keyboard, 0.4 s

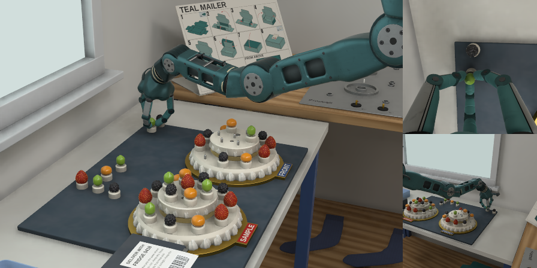R -134 637 1546, -16 97 18, 62 24 -75, 16, tips 0 -17 151, 15 8 152, -13 7 152. Base. Camera 684, 0 40 92, 100 -1 0

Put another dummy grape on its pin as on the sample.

> d43 r43 s42 e7 x14
